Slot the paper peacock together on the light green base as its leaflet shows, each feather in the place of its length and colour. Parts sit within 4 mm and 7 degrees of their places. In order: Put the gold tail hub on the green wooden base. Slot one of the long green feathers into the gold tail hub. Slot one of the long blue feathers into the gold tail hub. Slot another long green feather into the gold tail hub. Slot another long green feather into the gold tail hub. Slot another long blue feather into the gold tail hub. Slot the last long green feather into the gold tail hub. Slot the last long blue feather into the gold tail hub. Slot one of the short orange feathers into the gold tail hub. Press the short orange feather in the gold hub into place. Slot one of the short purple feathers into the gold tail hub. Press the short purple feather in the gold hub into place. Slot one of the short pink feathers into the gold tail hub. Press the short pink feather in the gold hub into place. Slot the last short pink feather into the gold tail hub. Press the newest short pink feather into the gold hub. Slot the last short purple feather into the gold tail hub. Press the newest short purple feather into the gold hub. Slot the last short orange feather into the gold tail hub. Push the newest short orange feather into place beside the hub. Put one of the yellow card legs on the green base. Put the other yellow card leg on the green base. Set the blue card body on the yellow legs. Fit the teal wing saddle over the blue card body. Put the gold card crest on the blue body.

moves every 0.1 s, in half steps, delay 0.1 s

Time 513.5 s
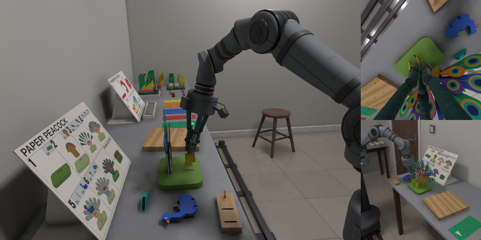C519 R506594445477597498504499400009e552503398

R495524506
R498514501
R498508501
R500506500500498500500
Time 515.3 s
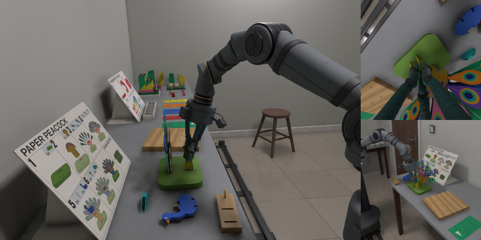C519 R505602447475597499505500400009e551508401

hold
R500502500
R500506500
R500508500
R500506500
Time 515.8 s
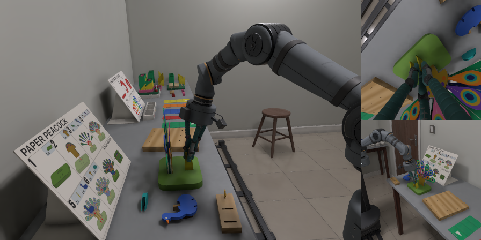C519 R505603447475597499505500400009e551508401

R500504500
hold
hold
hold
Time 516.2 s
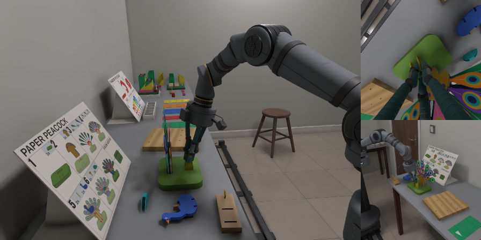C519 R505604447475597499505500400009e551508401

R500510500
R501520502
R501516502
R501506502
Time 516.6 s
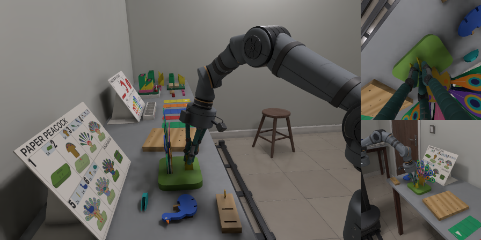C519 R505606447475597499505500400009e551510402

hold
hold
R500500500500500500508
hold
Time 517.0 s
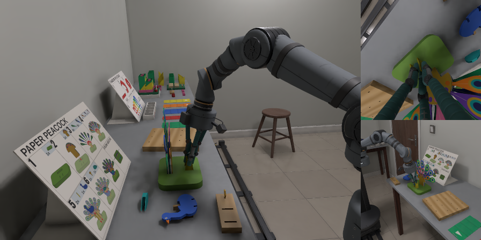C519 R505607447475597499505500400009e551510402

hold
hold
hold
hold
